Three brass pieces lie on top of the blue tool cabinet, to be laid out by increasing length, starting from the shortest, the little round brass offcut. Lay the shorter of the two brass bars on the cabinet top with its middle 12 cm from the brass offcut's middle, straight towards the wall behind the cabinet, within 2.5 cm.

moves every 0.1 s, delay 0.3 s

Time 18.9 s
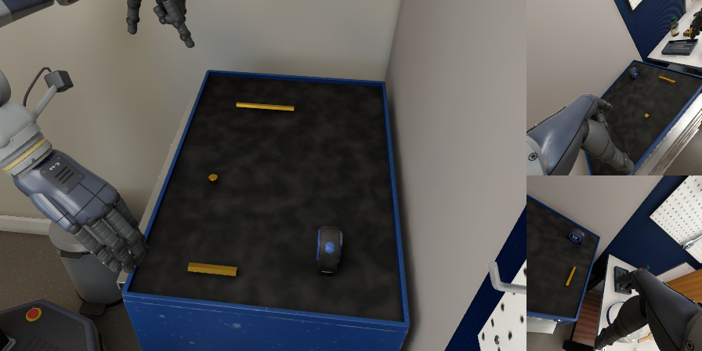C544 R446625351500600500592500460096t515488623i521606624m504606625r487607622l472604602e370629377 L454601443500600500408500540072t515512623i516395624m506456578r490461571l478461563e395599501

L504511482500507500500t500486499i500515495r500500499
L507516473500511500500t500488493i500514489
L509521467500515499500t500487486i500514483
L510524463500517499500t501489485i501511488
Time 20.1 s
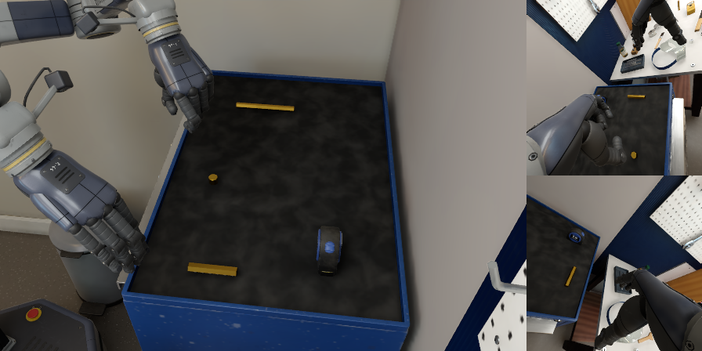C544 R446626351500600500592500460096t515488623i521606624m504606625r487607622l472604602e370629378 L466625408500600501444499583021t516478606i517429607m506456574r490460565l479461559e411611484

L510530464500518499500t500494498i501508497m500500499r500500498l500500499
L510531464500518499500t501500500i500501500m500500501r500500499l500501500
L509532465499518500500t501495499i501505499m500500499r500500499l500500499
L508533466499518500500t500502501i499496502m500500501r500500501l501500501
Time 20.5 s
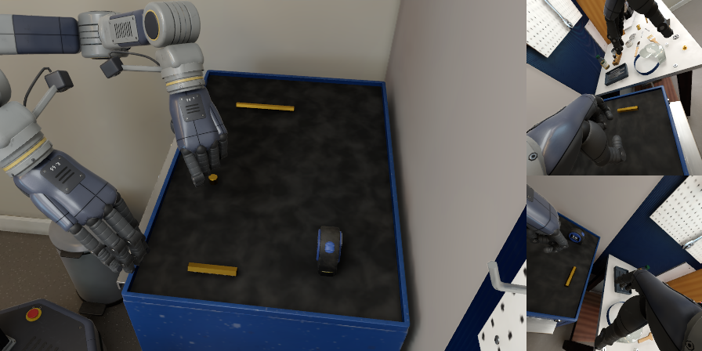C544 R446625351500600500592500460096t515488623i521606624m504606625r487607622l472604602e370629378 L471639391500600500469499595018t517476606i517430607m506456574r490460566l479461560e418617471

L507532470500517499500e507501462
L506530475500515499500e505498464
L504524482500511499500i500499500
L502516489500507499500
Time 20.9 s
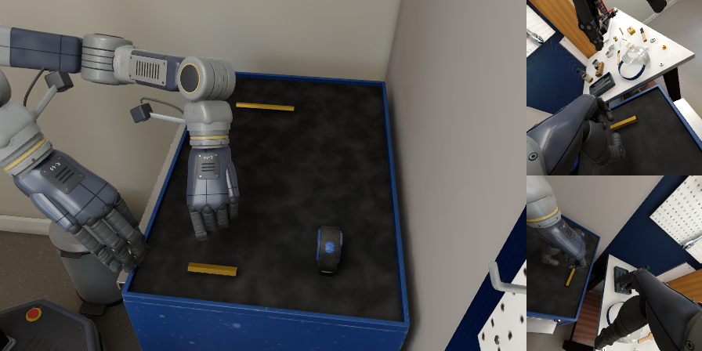C544 R446625351500600500592500460096t515488623i521606624m504606625r487607622l472604602e370629378 L475652378499600500493500600013t517473606i518434607m506456573r490460565l478461559e423620455

L501508495500504499500
L499502499
hold
hold
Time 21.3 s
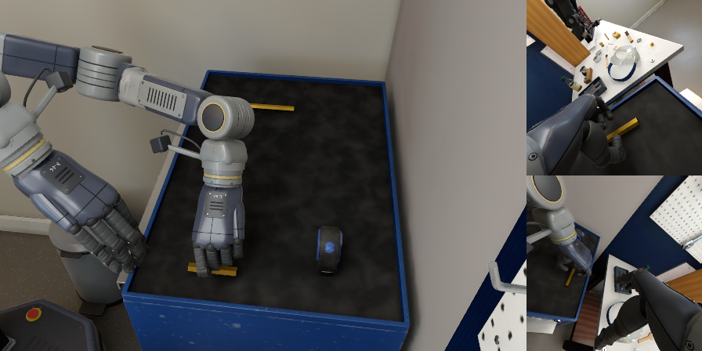C544 R446626351500600500592500460096t515488623i521606624m504606625r487607622l472604602e370629378 L478663369500600500511500599017t517475606i517431608m506456574r490460566l479461560e424620442

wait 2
L498499499
L497498499
hold
L497499500
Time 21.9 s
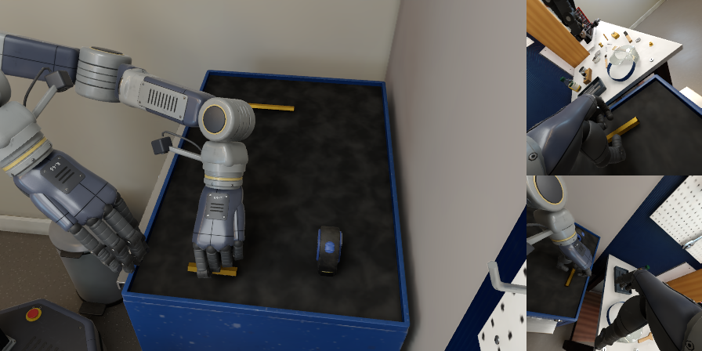C544 R446625351500600500592500460096t515488623i521606624m504606625r487607622l472604602e370629378 L478664369500600500512500599017t517475606i517431608m506456574r490460566l479461560e424620441

hold
hold
L499505499
L499511499
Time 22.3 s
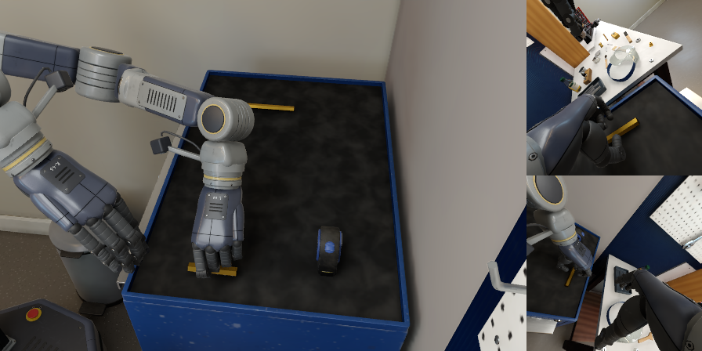C544 R446625351500600500592500460096t515488623i521606624m504606625r487607622l472604602e370629378 L478664369500600500512500599017t517475606i517431608m506456574r490460566l479461560e424620441

L498516500
L498518500
L498515500
L499509500
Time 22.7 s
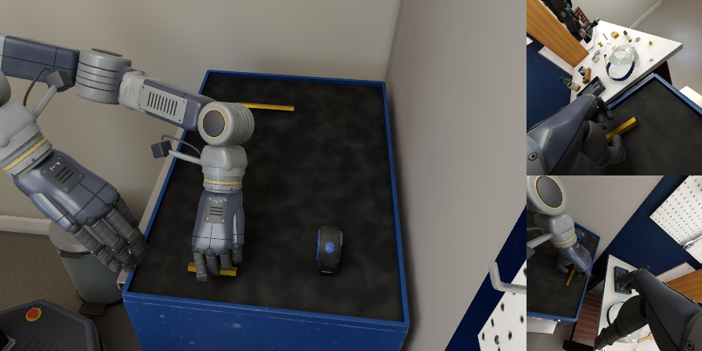C544 R446625351500600500592500460096t515488623i521606624m504606625r487607622l472604602e370629378 L478665369500600500512500599017t517475606i517431608m506456574r490460566l479461560e424621441

hold
hold
L498500500
hold
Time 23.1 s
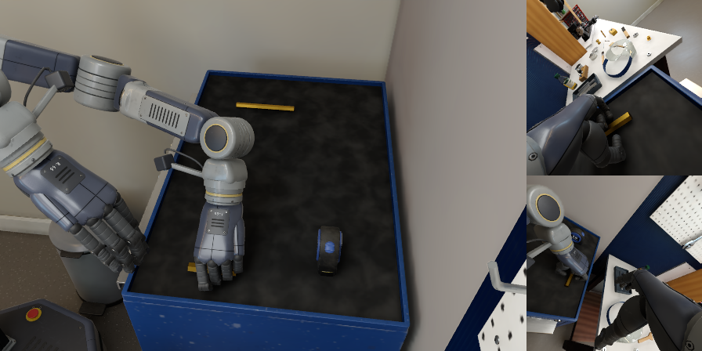C544 R446625351500600500592500460096t515488623i521606624m504606625r487607622l472604602e370629378 L478673369500600500512500599017t517475606i517431607m506456574r490460566l479461560e423624440

Lt500496500i500503501
Lt500495500i500504501
Lt501496500i501505501
Lt501497500i501505500
Li501505500
Li500505500
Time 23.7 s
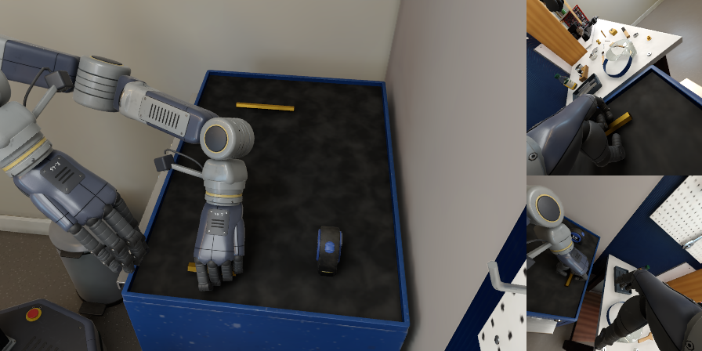C544 R446625351500600500592500460096t515488623i521606624m504606625r487607622l472604602e370629378 L478673369500600500512500599013t517473606i517433608m506456574r490460566l479461560e423624440

Lt500498500i500504501
Lt500497500i500504501
Lt500501500i500501500
Lt500497498i501504498m500500499r500500499l500500499
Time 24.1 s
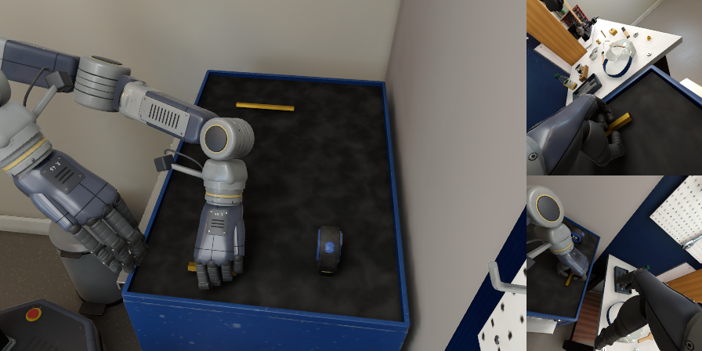C544 R446625351500600500592500460096t515488623i521606624m504606625r487607622l472604602e370629378 L478673369500600500512500599007t518470606i518439607m506456574r490460566l479461560e423624440

Lt501492495i502508495m500500497r500500497l500500497
Lt501489494i502510494
Lt501490495m500500497r500500497l501500497
Lt501490496i502511496m500500497r500500497l501499497
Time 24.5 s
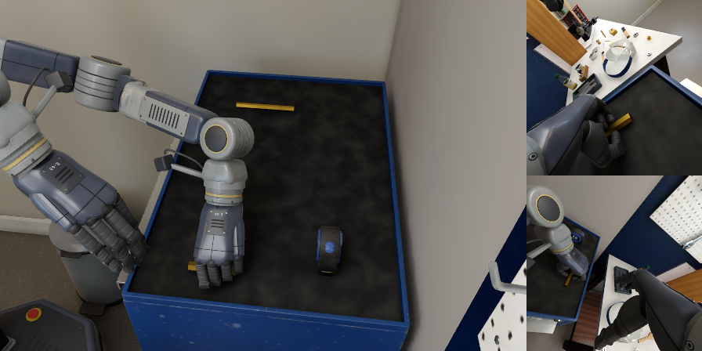C544 R446625351500600500592500460096t515488623i521606624m504606625r487607622l472604602e370629378 L478673369500600500512500599005t518469606i518441607m506456574r490460566l479461559e423624440

Lm500500497
Li501510496m500500497r500500497l500500498
Lt501490495m500500497r500500497l500500498
hold
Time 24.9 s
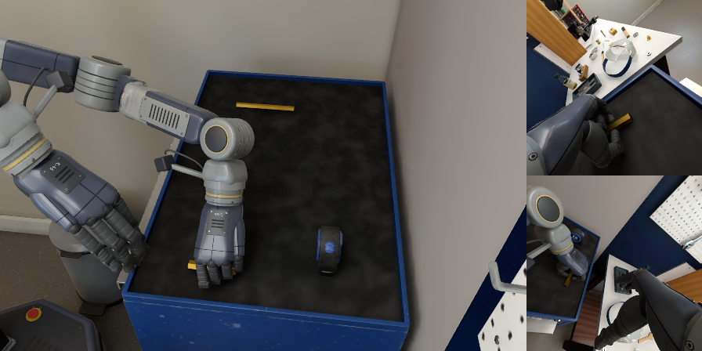C544 R446625351500600500592500460096t515488623i521606624m504606625r487607622l472604602e370629378 L478673369500600500512500599003t518467606i520442606m506456570r490460561l479460555e423624440

L498496499t501489494m500500497r500499498l500499498
L498491499
L499485499
R498499500 L499481500m500499498r499499499l500499499
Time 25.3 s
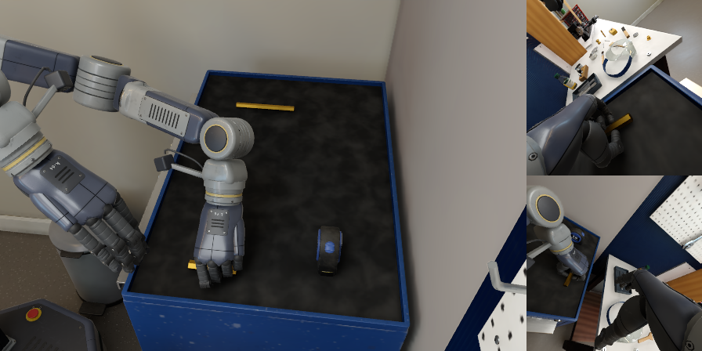C544 R446625351500600500592500460096t515488623i521606624m504606625r487607622l472604602e370629378 L478673369500600500512500599003t518467606i519442607m506456566r490460559l479460553e423624440

L498481500
L497485500
L498491500r500499499
hold
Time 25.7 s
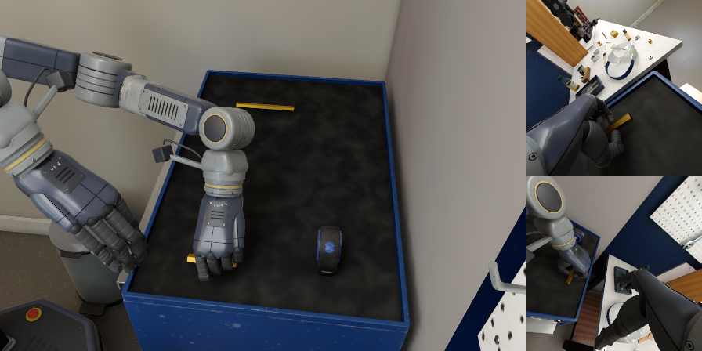C544 R446626351500600500592500460096t515488623i521606624m504606625r487607622l472604602e370629378 L478668369500600500512500599003t518467607i519442607m506456564r490459557l479459552e424622441

hold
L498499499
hold
L499497502500497500500e501497503
L501496506500494500500e500498509
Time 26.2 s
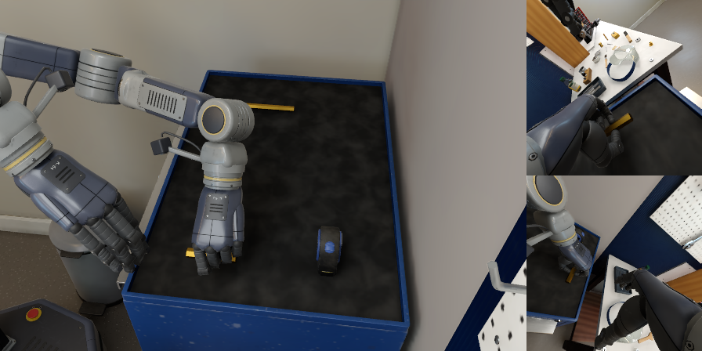C544 R446626351500600500592500460096t515488623i521606624m504606625r487607622l472604602e370629378 L478664369500600500512500599003t518467607i519442607m506455563r490458556l478458551e424621441

L504495512499490500500
L507494516500486500500
L509493519500483500500
L509493520500482500500
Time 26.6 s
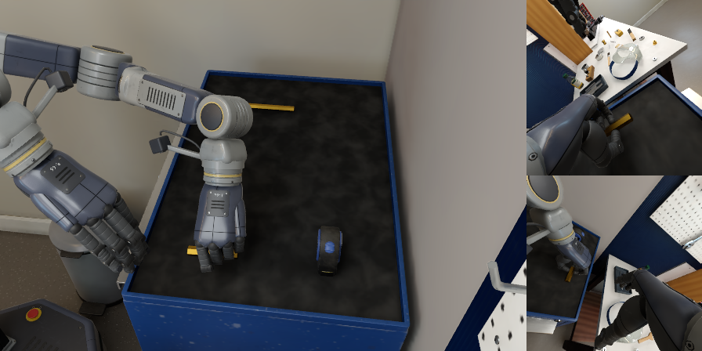C544 R446626351500600500592500460096t515488623i521606624m504606625r487607622l472604602e370629378 L479663370500600500507500600003t518467607i519442607m506455563r490458556l478458551e424620443

L509493521500481500500
L509494521500481500500
L509495522500481500500e496499518
L510496522500481499500e496497518
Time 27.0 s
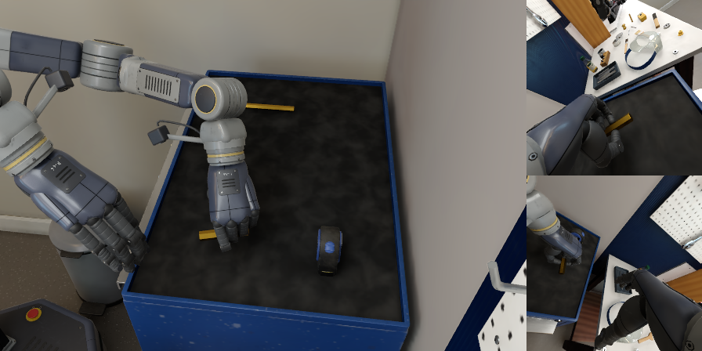C544 R446625351500600500592500460096t515488623i521606624m504606625r487607622l472604602e370629378 L483661379500600500479500598003t518467607i519442607m506455563r490458556l478458551e422622453

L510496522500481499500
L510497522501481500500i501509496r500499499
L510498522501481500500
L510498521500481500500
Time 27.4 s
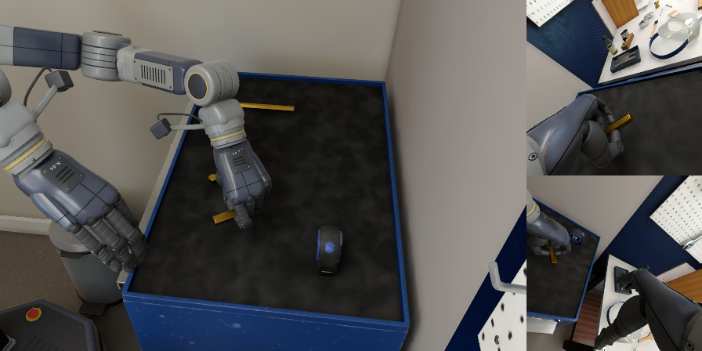C544 R446625351500600500592500460096t515488623i521606624m504606625r487607622l472604602e370628378 L488659390500600500451500587003t518467607i519442607m506455563r490458556l478458551e420622462

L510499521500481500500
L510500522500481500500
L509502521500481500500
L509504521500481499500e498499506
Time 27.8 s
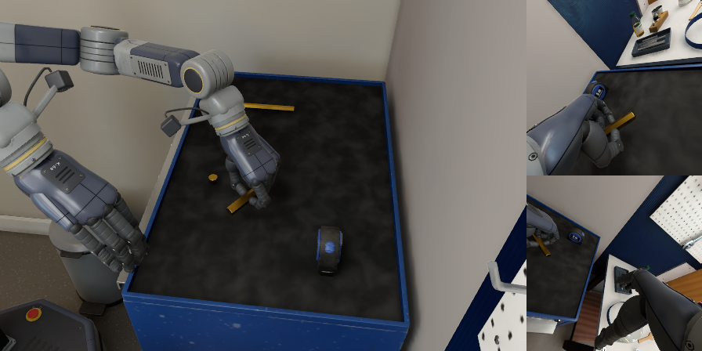C544 R446626351500600500592500460096t515488623i521606624m504606625r487607622l472604602e370629378 L493659398500600500431500572002t518466605i518442608m506455563r490457556l478458551e418622467

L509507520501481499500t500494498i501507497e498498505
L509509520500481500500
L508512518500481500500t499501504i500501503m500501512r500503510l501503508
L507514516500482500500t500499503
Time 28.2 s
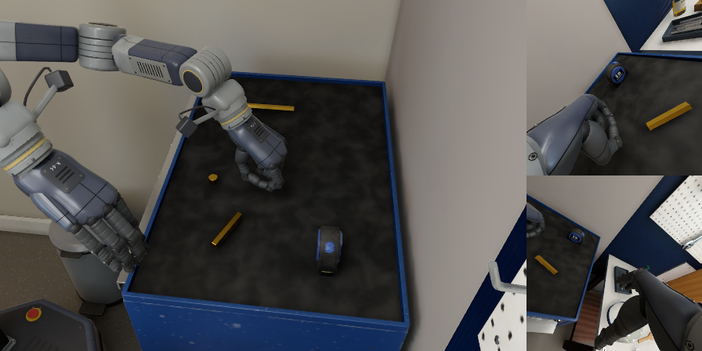C544 R446625351500600500592500460096t515488623i521606624m504606625r487607622l472604602e370629378 L498660408500600500413500549000t518460602i519448605m506455563r490457556l478458551e416623471

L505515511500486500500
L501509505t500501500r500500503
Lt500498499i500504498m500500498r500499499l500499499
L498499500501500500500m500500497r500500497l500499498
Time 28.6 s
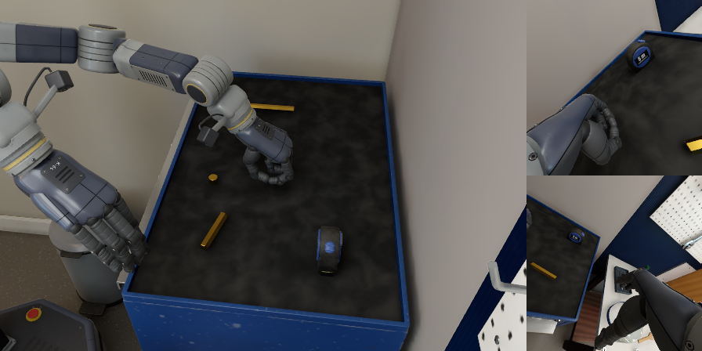C544 R446626351500600500592500460096t515488623i521606624m504606625r487607622l472604602e370628378 L502667417500600499402500519000t518460606i519448608m506457573r490460564l479461558e415624472

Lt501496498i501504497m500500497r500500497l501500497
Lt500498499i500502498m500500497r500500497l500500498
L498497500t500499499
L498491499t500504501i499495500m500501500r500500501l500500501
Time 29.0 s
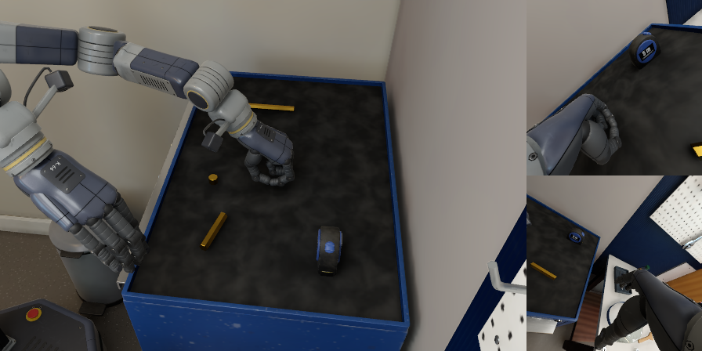C544 R446625351500600500592500460096t515488623i521606624m504606625r487607622l472604602e370628378 L503668418500600500401500516000t517460606i519449608m506456572r490460564l479461558e415625471

L496483496500501500500t499511501i498486500m500500502
L489476490500503500500t500512500i498483500r500499503l500500503
L480475481500505500500t500511500m500500502r500500502l500500502
L471482471500506500500t500507500m500500502r500500502e501496500
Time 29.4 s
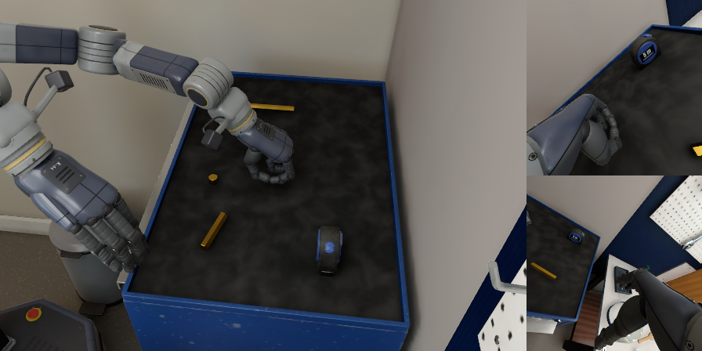C544 R446626351500600500592500460096t515488623i521606624m504606625r487607622l472604602e370628378 L503666418500600500401500516000t517462606i519446608m507457570r490460562l479461557e415624471

L465491464500508500500m500500502l501500501e501500498
L463500463500508500500i500499500r500500501e500505496
L465507464500508500500e500508494
L469511469500507500500
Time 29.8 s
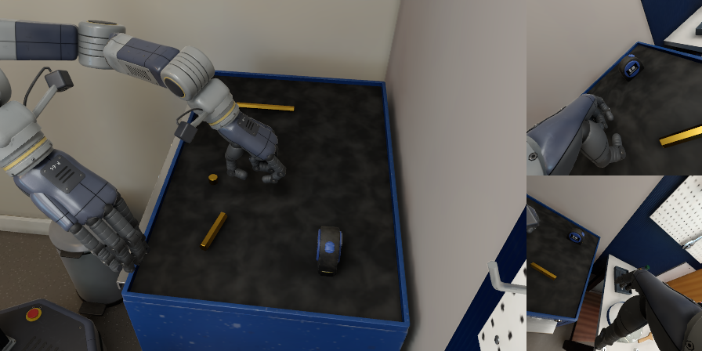C544 R446625351500600500592500460096t515488623i521606624m504606625r487607622l472604602e370628378 L493658408500600500403500524016t517475606i517431608m507457573r490460565l478461559e416622472

L475513476500506500500
L484511484500504500500
L491508491
L496504496500501500500
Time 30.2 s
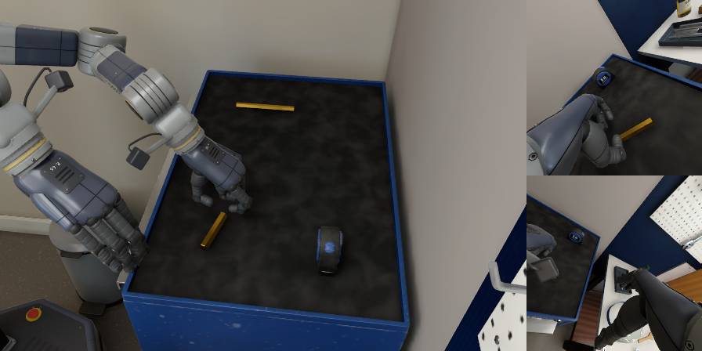C544 R446626351500600500592500460096t515488623i521606624m504606625r487607622l472604602e370628378 L479661393500600500406500535017t517476607i517430608m507456574r490460566l479461560e415625470

hold
hold
hold
L498504500
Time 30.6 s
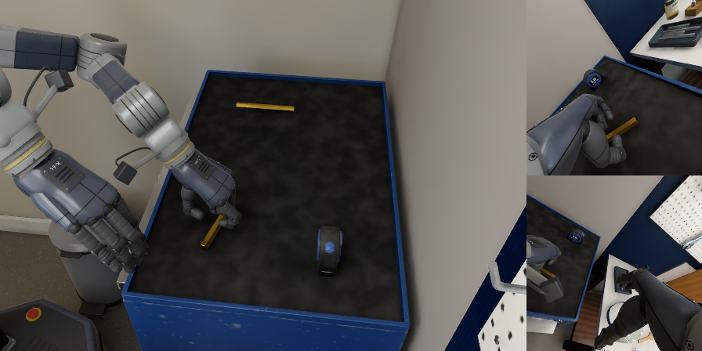C544 R446625351500600500592500460096t515488623i521606624m504606625r487607622l472604602e370628378 L476665390501600500408500538017t517476607i517430608m507456574r490460566l479461560e415628468

L498511500
L498516500
L499518500e497506500
L499514500
L499509500
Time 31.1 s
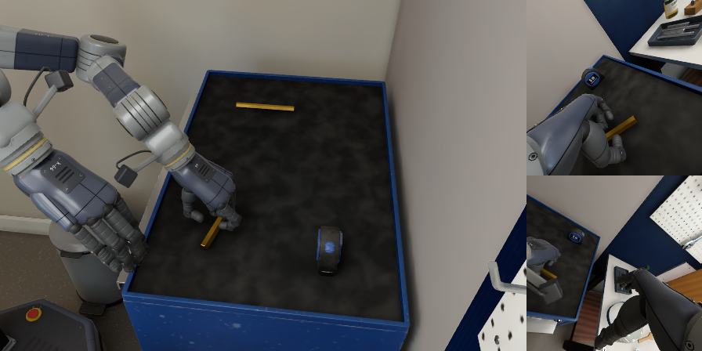C544 R446625351500600500592500460096t515488623i521606624m504606625r487607622l472604602e370628378 L476667390500600500408500538017t517476607i517430608m507456574r490460566l479461560e414629469

hold
hold
hold
L498503499500500501500t500496500i500503501
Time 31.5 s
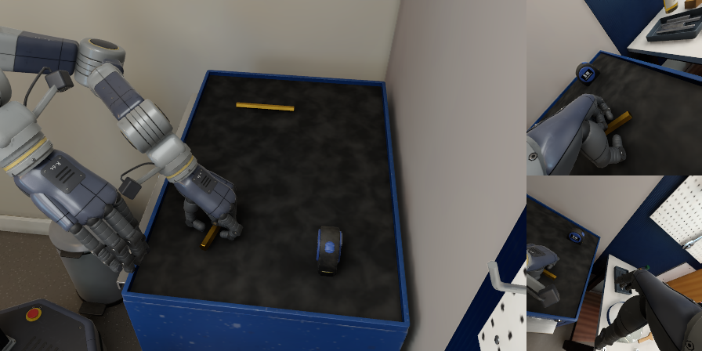C544 R446625351500600500592500460096t515488623i521606624m504606625r487607622l472604602e370628378 L476673390501600500407501538017t517476606i517431607m507456574r490460566l479461560e413632469

Lt500495500i500504501
hold
Li501504501
Li501504501
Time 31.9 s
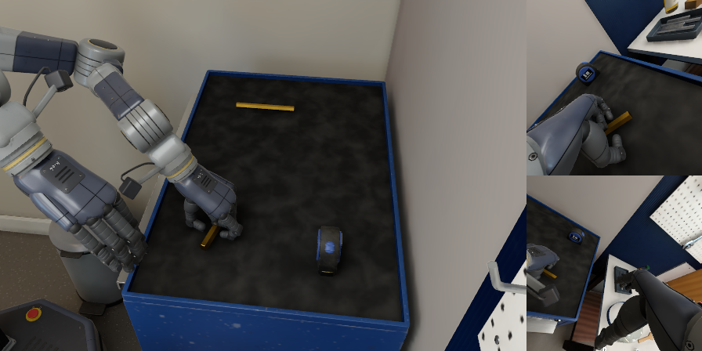C544 R446625351500600500592500460096t515488623i521606624m504606625r487607622l472604602e370628378 L476673390500600500407501538017t517475606i517431607m507456574r490460566l479461560e413632469

Lt500498501i500504501
Li500504501
Lt501497500i500504500
Lt501497500i501504500
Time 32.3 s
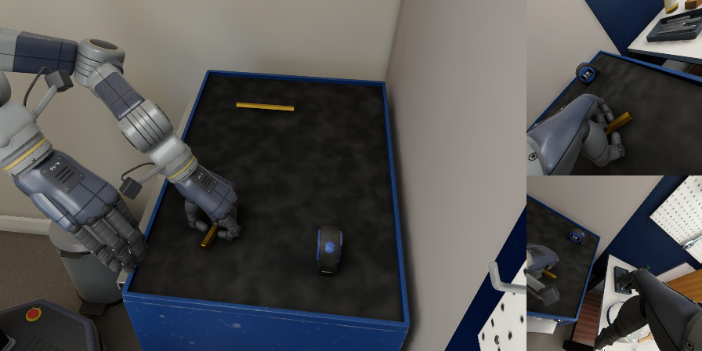C544 R446625351500600500592500460096t515488623i521606624m504606625r487607622l472604602e370628378 L476673390500600500407501538009t517471606i518436607m507456574r490460566l479461560e413632469

Lt501496500i500500501
Lt500498499i500503499l500500499
Lt501494497i501507497m500500497r500500497l500500498
Lt501491495i502511495l500500497
Lm500500497r500500497
L497502500t501490496i502510496m500500497r500500497l501499497
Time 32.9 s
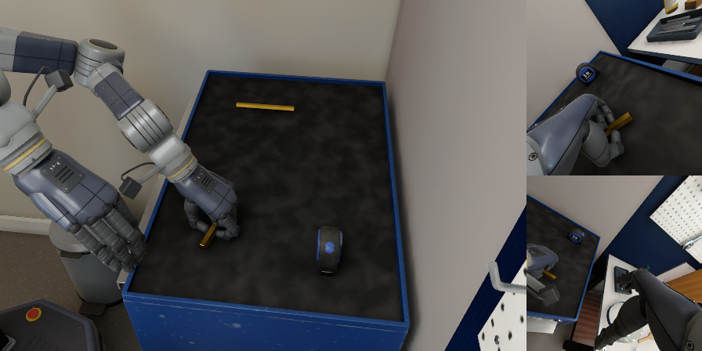C544 R446625351500600500592500460096t515488623i521606624m504606625r487607622l472604602e370628378 L476673390500600500407501538005t517468606i518439607m507456574r490460566l479461559e413632469

Lm500500497
Lm500500497r500500497l501499498
L497501500i501510496m500500497r500500497l500500498
L498497500
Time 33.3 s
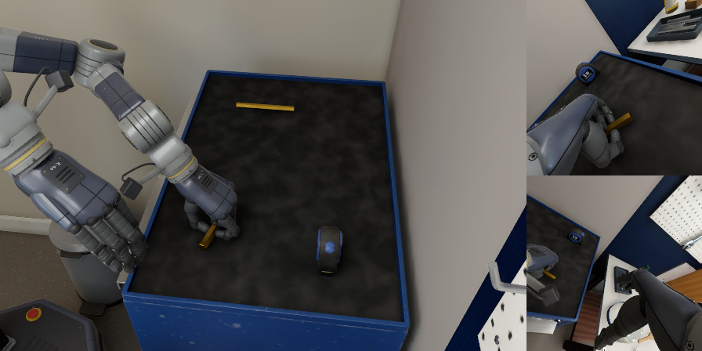C544 R446626351500600500592500460096t515488623i521606624m504606625r487607622l472604602e370628378 L476673390500600500407501538003t518467605i519441606m507456570r490460562l479461556e413632469

L498493500m500500497r499499497l500500498
L498486499
L498482499t501489494m500499497l500499498
L498482499
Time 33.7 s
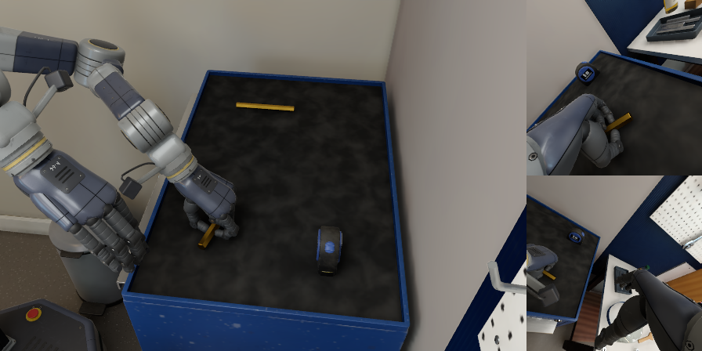C544 R446625351500600500592500460096t515488623i521606624m504606625r487607622l472604602e370628378 L476673390500600500407500538003t517467606i518442606m507456566r491460559l479460553e413632469

L498485499r500499499l500499499
L498491499
L499496500
Lr500498499
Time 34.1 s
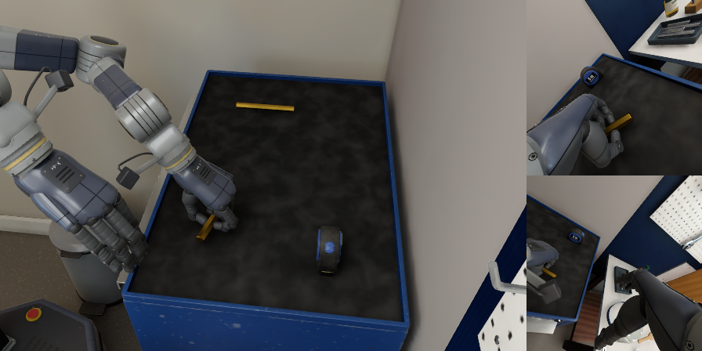C544 R446625351500600500592500460096t515488623i521606624m504606625r487607622l472604602e370628378 L476668390500600500407500538003t517467607i518442606m507456564r490459557l479459552e414629469

hold
hold
hold
L502496503500499500500
L506494507500498500500
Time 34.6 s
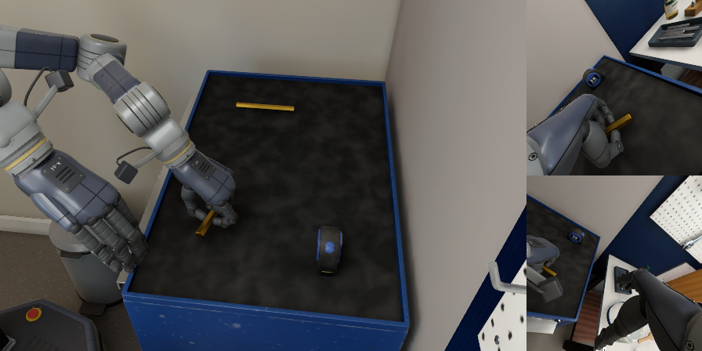C544 R446625351500600500592500460096t515488623i521606624m504606625r487607622l472604602e370628378 L476665390500600500407500538003t517467607i518442606m507455563r490457556l478458551e415628469

L513491514500496499500e502492504
L519489521500495499500e502490505
L525489528500494500500e501491505
L529491532500492500500e501492504
L531496534500492500500e501494503
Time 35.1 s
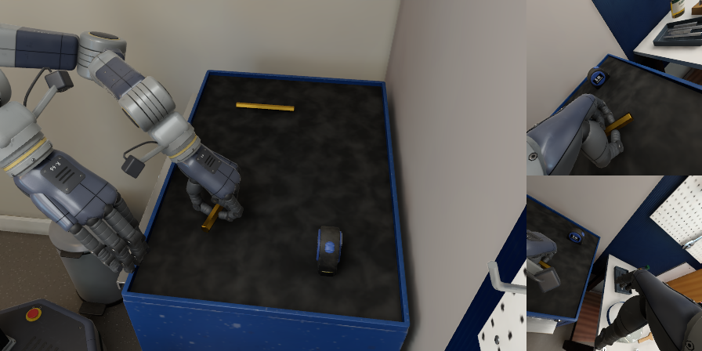C544 R446626351500600500592500460096t515488623i521606624m504606625r487607622l472604602e370629378 L478663392500600500407500536003t517467607i518442606m507455563r490457556l478458551e415627470

L531501533500492500500e501496501
L527511530500492500500e501500498
L522520525500492499500e500505496
L514522515500494499500e499508495
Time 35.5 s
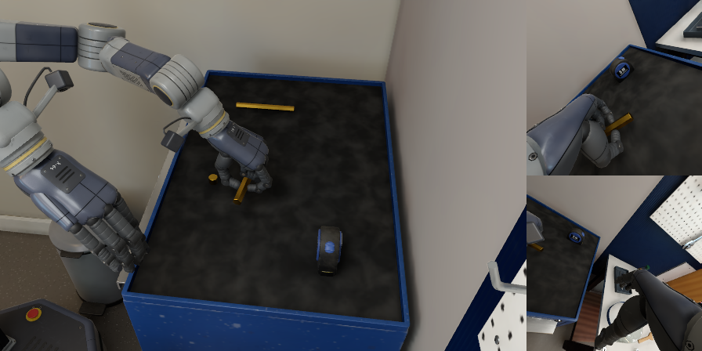C544 R446626351500600500592500460096t515488623i521606624m504606625r487607622l472604602e370629378 L492660408500600500403500524003t517467607i518442606m507455563r490457556l478458551e415623472

L505520507501497499500e499509495
L501514502501498499500e499506497
L499509500
Lt501489493i501509497
